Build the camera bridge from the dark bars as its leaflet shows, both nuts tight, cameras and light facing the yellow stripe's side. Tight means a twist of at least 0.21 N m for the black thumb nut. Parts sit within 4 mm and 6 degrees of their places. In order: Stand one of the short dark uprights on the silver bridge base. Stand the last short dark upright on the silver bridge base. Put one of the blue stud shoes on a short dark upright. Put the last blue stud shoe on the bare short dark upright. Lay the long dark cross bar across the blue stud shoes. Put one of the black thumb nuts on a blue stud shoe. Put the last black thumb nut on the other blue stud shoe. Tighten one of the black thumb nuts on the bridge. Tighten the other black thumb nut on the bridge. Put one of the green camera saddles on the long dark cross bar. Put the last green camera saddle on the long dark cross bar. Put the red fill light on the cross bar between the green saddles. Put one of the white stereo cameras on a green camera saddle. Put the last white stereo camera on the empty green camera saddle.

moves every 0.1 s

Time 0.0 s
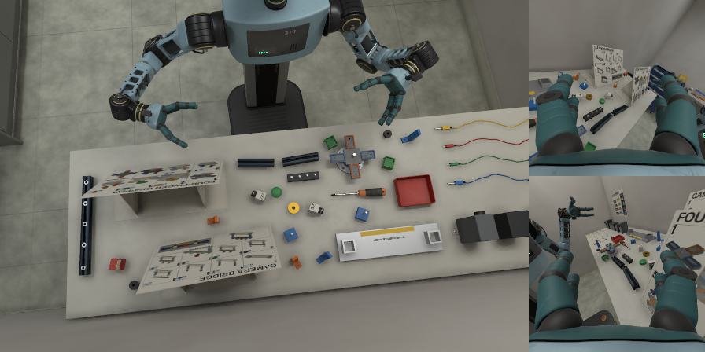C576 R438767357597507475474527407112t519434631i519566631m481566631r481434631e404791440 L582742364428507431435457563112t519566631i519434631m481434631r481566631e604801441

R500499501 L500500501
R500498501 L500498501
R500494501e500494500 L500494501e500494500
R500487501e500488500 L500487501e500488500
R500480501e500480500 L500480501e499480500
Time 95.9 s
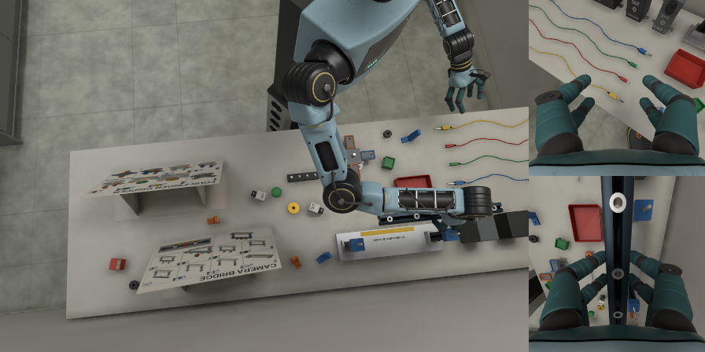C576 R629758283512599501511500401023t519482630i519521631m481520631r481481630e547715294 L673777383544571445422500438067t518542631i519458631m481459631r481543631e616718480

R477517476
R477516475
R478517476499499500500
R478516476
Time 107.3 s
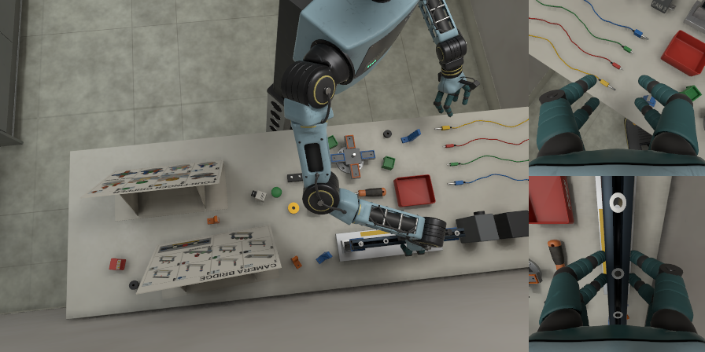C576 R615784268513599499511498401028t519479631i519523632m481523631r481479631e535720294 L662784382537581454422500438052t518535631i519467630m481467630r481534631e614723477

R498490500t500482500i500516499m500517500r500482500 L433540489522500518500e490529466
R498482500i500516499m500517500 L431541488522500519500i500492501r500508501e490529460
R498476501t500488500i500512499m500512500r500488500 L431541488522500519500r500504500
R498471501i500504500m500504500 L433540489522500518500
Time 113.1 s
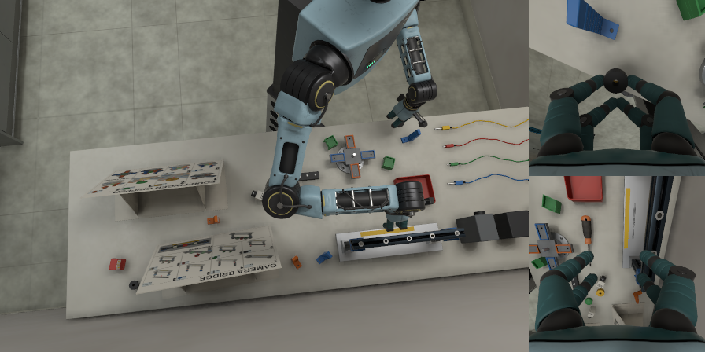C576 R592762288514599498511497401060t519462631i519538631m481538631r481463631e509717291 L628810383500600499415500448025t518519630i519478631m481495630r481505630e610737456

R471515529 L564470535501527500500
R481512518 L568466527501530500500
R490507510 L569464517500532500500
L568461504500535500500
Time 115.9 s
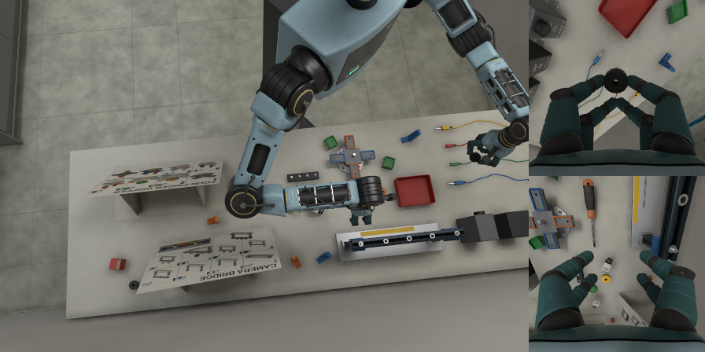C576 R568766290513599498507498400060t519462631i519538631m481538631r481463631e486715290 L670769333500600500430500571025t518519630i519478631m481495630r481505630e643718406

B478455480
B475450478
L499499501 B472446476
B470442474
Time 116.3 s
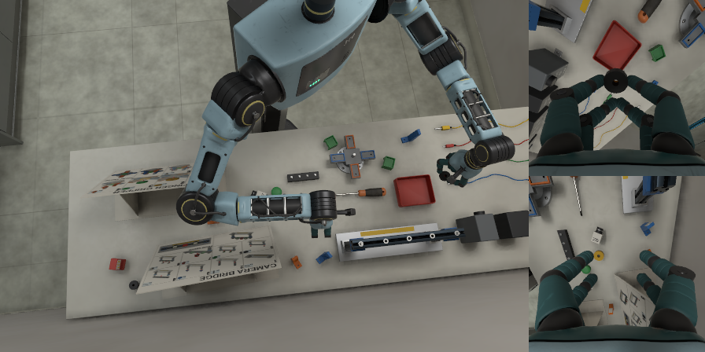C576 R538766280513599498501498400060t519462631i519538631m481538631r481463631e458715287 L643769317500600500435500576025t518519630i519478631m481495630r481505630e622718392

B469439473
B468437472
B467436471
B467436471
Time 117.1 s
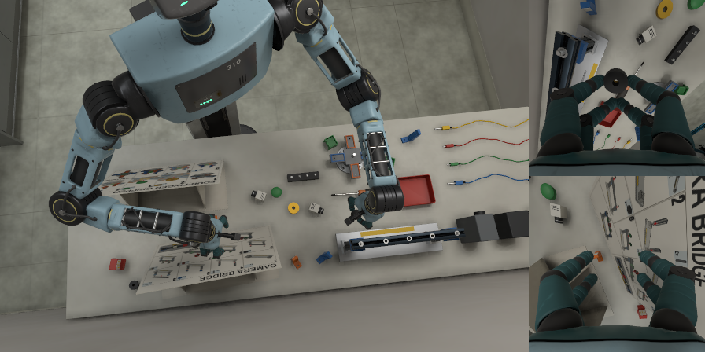C576 R461766267513599496484498401060t519462631i519538631m481538631r481463631e384715287 L570769286500600500448500585025t518519630i519478631m481495630r481505630e563718364

B474449477
B477453479
B480459482
B483465485
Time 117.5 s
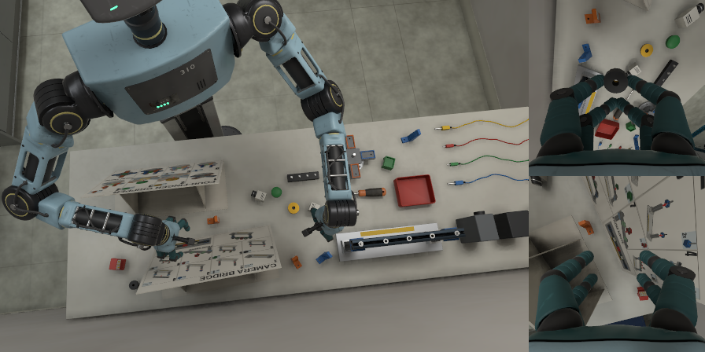C576 R433766265512599495478498402060t519462631i519538631m481538631r481463631e356716290 L544769278500600500453500588025t518519630i519478631m481495630r481505630e539718355

B486472488
B490479491
B493487494
hold
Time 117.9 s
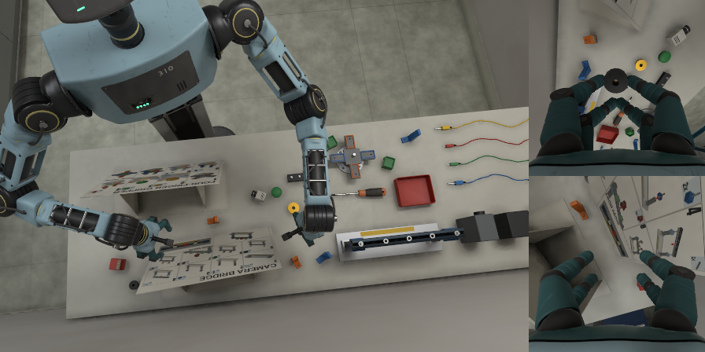C576 R421766265512599495476498403060t519462631i519538631m481538631r481463631e343716292 L532769275500600500455500589025t518519630i519478631m481495630r481505630e528718352

hold
hold
hold
hold
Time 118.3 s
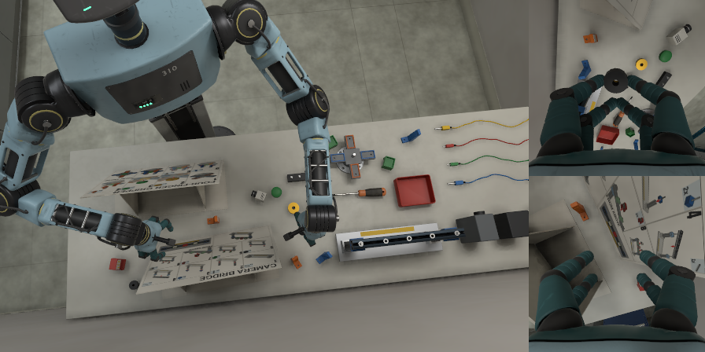C576 R423766266512599495476498403060t519462631i519538631m481538631r481463631e343716292 L534769275500600500455500589025t518519630i519478631m481495630r481505630e528718352

hold
hold
hold
hold
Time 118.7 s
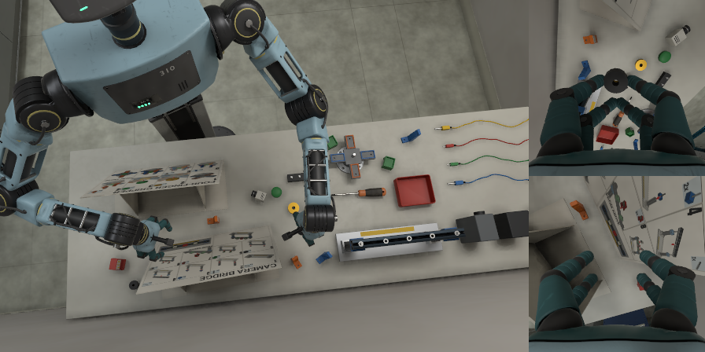C576 R422766266512599495476498403060t519462631i519538631m481538631r481463631e343715292 L533769276500600500455500589025t518519630i519478631m481495630r481505630e528718352

R488497493500502500500
R473495485501505501500
R456493475502508501500
R444494467502511502500
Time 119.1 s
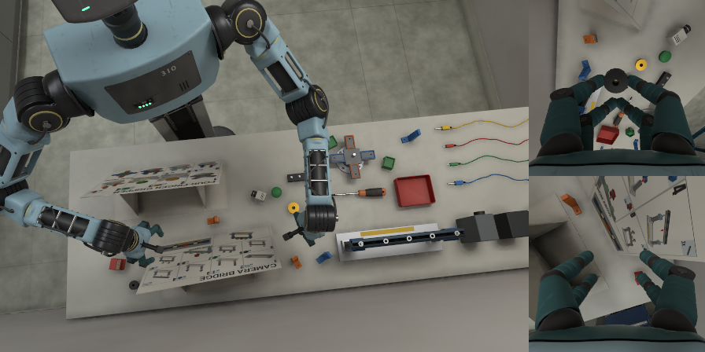C576 R414765260511599495471499404060t519462631i519538631m481538631r481463631e338711293 L533769276500600500455500589025t518519630i519478631m481495630r481505630e528718352

R436498461502513502500
R433504457502515502500
R434513455502517503500
R438523455502518503500
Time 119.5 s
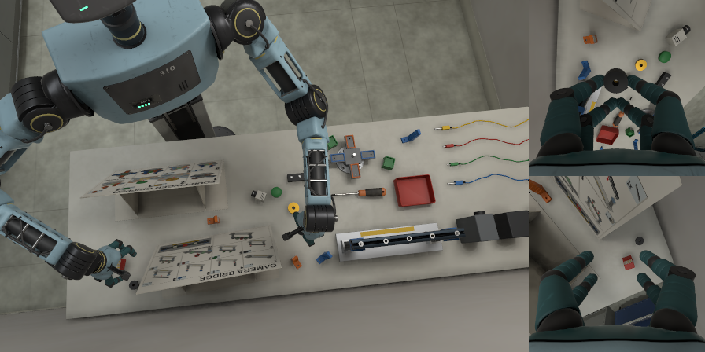C576 R393767247508600497455501411060t519462631i519538631m481538631r481463631e329700295 L533769276500600500455500589025t518519630i519478631m481495630r481505630e528718352

R444536457502519504500
R453549461502520504500
R468563470502520504500
R483572479502520504500
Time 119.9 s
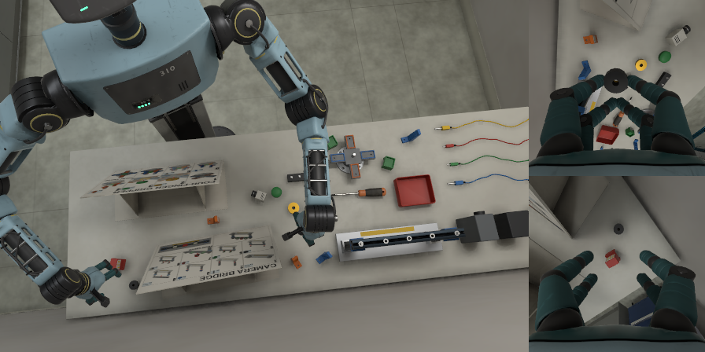C576 R378783234505600499437502422060t519462631i519538631m481538631r481463631e331704295 L533769275500600500455500589025t518519630i519478631m481495630r481505630e528718352

R499575490501518504500
R511572498501516504500
R518562503500512504500
R520549506499509503500
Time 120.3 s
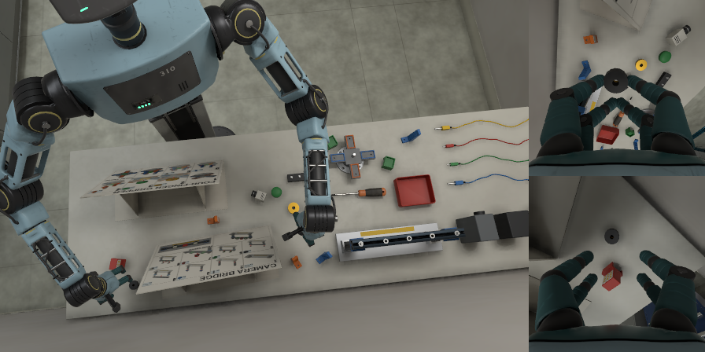C576 R380805232501600501424502435060t519462631i519538631m481538631r481463631e344718294 L533769275500600500455500589025t518519630i519478631m481495630r481505630e528718352

R516531505
R510516504499503501500
hold
hold
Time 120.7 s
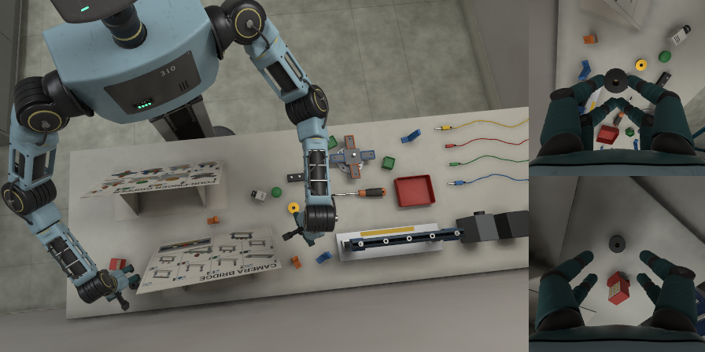C576 R383811233500600501422500437060t519462631i519538631m481538631r481463631e350722294 L533769276500600500455500589025t518519630i519478631m481495630r481505630e528718352

hold
hold
R500510502t500505500i500495500m500495500r500505500
R500520503499500500500
R500526503t500505500i500495500m500495500r500505500
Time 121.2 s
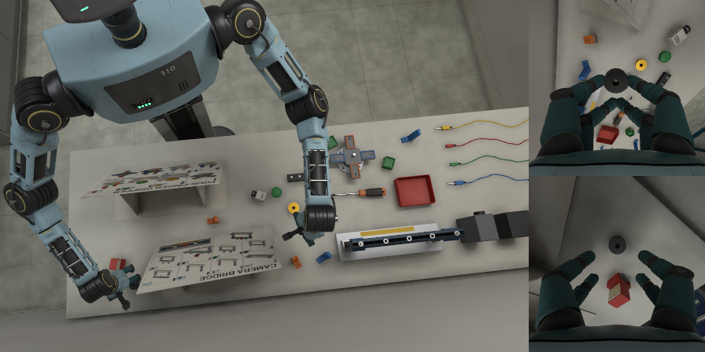C576 R383814233500600500422500438054t519465631i519535631m481535631r481465631e351723294 L533769275500600500455500589025t518519630i519478631m481495630r481505630e528718352

R500527502t500505500i500495500m500495500r500505500
R500525501t500505500i500495500m500495500r500505500
R500524501t500505500i500495500m500495500r500505500
R501517502t500505500i500495500m500495500r500505500
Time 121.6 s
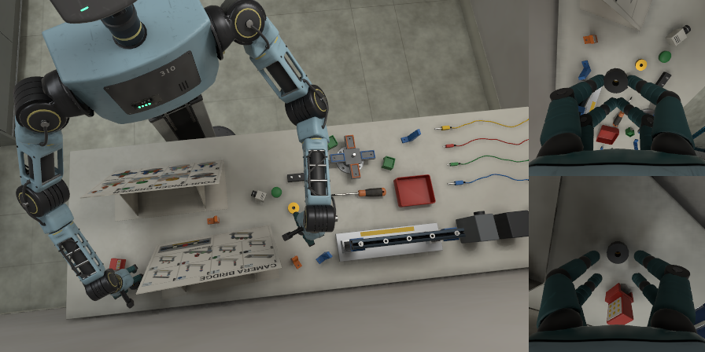C576 R383823233500600500422500438043t519471631i519530631m481530631r481470631e357726293 L533769275500600500455500589025t518519630i519478631m481495630r481505630e528718352

Rt500505500i500495500m500495500r500505500
Rt500505500i500494500m500495500r500505500
Rt500505500i500494500m500495500r500505500
Rt500505500i500494500m500495500r500505500
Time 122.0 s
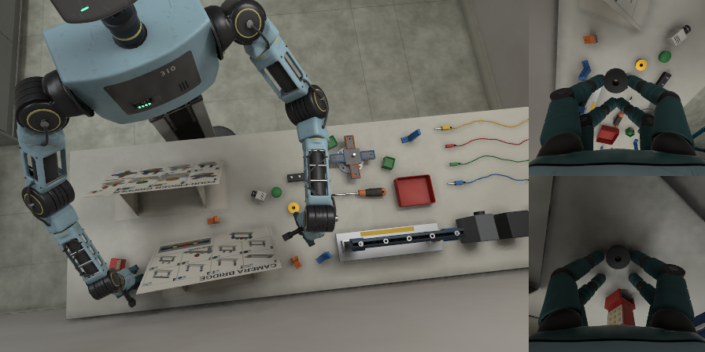C576 R383825234500600500422500438031t519477631i519524631m481525631r481476631e359727293 L533769275500600500455500589025t518519630i519478631m481495630r481505630e528718352

Rt500505500i500494500m500495500r500505500
Rt499500500i500499500m500495500r500505500
Rt500499500m500495500r500505500
Rm500495500r500505500
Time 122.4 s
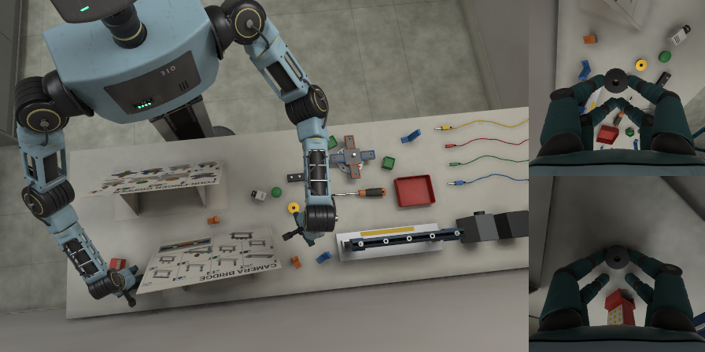C576 R383825234500600500422500437029t518478631i519523632m481519631r481482631e359727293 L533769275500600500455500589025t518519630i519478631m481495630r481505630e528718352

Rm500495500r500505500
Rm500495500r500505500
Rm500495500r500505500
Rm500495500r500505500
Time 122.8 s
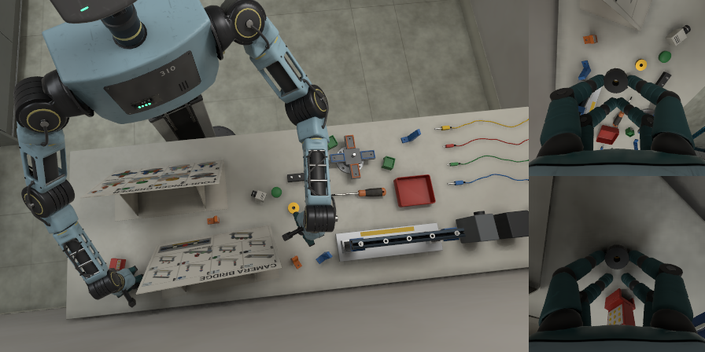C576 R383825234500600500422500438029t519477631i519522632m481513631r481487631e359727293 L533769275500600500455500589025t518519630i519478631m481495630r481505630e528718352

Rm500495500r500505500
Rm500495500r500505500
Rm500495500r500505500
Rm500495500r500505500
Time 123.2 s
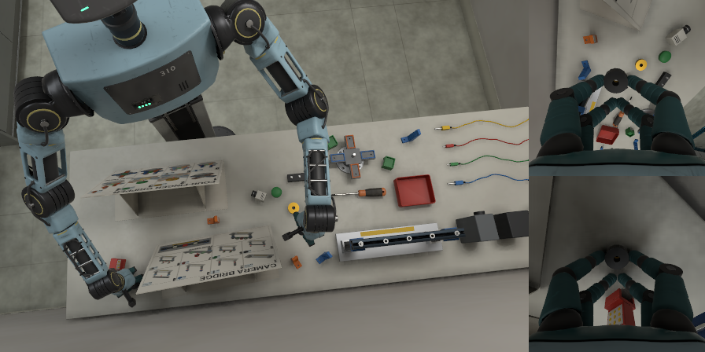C576 R383825234500600500422500438029t519477631i519522632m481508631r481493631e359727293 L533769275500600500455500589025t518519630i519478631m481495630r481505630e528718352

Rt500507498i500490497m500493497r500507497
Rt500512496i500481493m500485492r500514492
Rt500516494i500475490m500479487r500520487
Rr500519488
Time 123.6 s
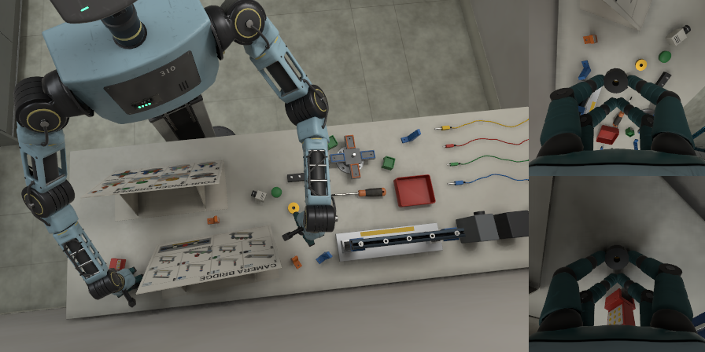C576 R383825234500600500422500438025t519480630i519520631m481505631r481495630e359727293 L533769275500600500455500589025t518519630i519478631m481495630r481505630e528718352

Rt500515495r500519489
Ri500476490
hold
R500498501 L500499502499498500500
R499494501 L498499506494490499500
R499488501 L495500512489479498500
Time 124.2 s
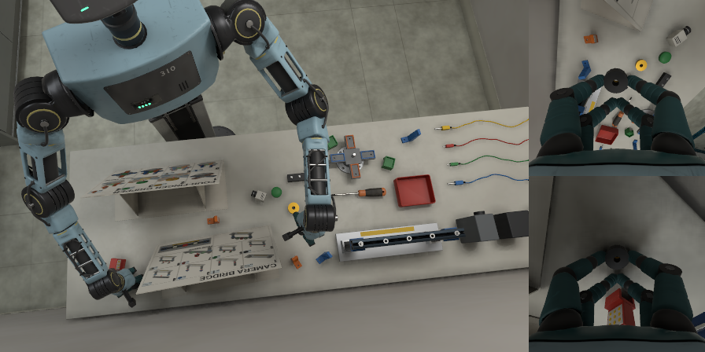C576 R383825233500600500422500437024t519480630i519520631m481505630r481495630e359726293 L533769276500600499453501588025t518519630i519478631m481495630r481505630e528718353

R500479501 L492500518482468498500
R500470502e478489500 L490500523477460499500
R499462504 L489500525473455501500
R498455507 L488500525471453504500
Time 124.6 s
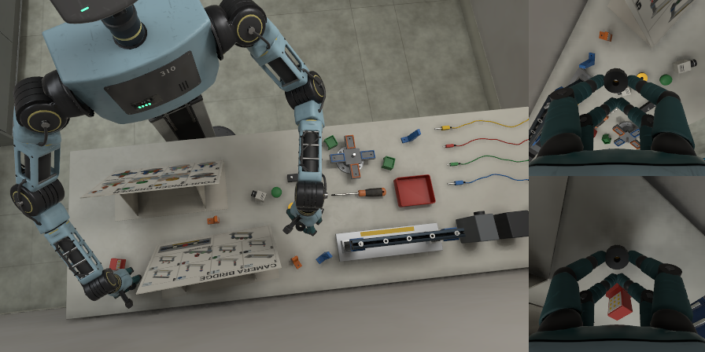C576 R383817234500600499422499438024t519480630i519520631m481505630r481495630e352724294 L530769281507597478423519561025t518519630i519478631m481495630r481505630e528726369

R497446510 L488500525469453508500
R495437513 L488500525468454511500
R494430515 L488500525467456514500
R494426517 L489500525467459516500
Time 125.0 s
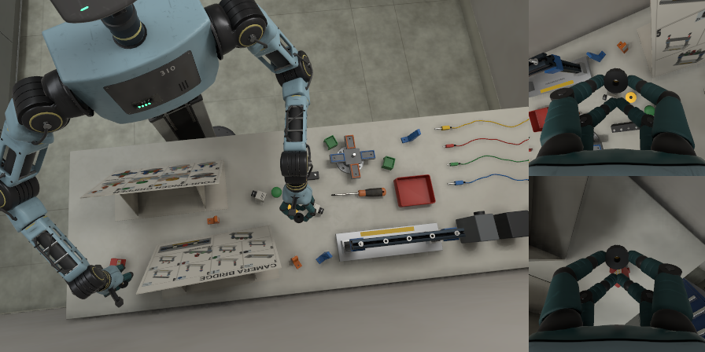C576 R382798237500600499422499438024t519480630i519520631m481505630r481495630e340716296 L527769288515586451403522508025t518519630i519478631m481495630r481505630e520734390

R494427517 L491501522470465516500
R494431516 L493501519475472514500
R495441514 L496501513484482510500
R497453512 L498501507491491505500
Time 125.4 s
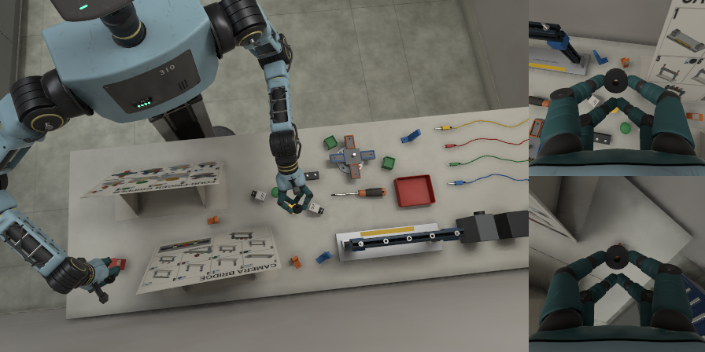C576 R380776241500600498422499438024t519480630i519520631m481505630r481495630e329703296 L524769293521573434404502472025t518519630i519478631m481495630r481505630e506737405

R499470508
hold
hold
R500497502
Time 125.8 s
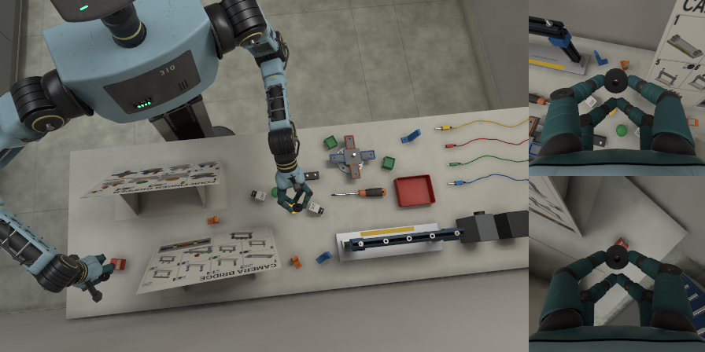C576 R379769243500600499422499438024t519480630i519520631m481505630r481495630e327697296 L524769293522571433405500469025t518519630i519478631m481495630r481505630e504737407

hold
hold
hold
B500503499
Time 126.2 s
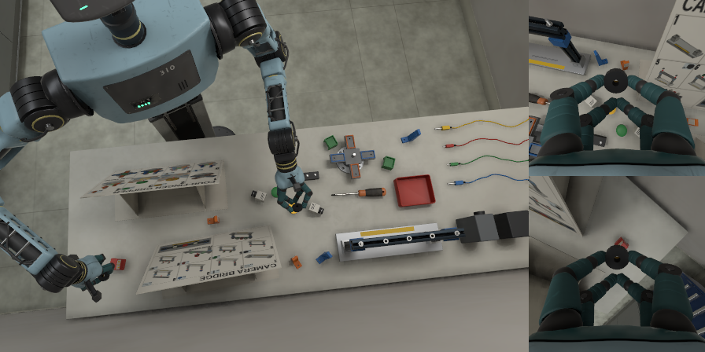C576 R379769243500600500422500438024t519480630i519520631m481505630r481495630e327697296 L524769294522571433405500469025t518519630i519478631m481495630r481505630e504737407

B501508497
B502515495
B503521494
B503527492
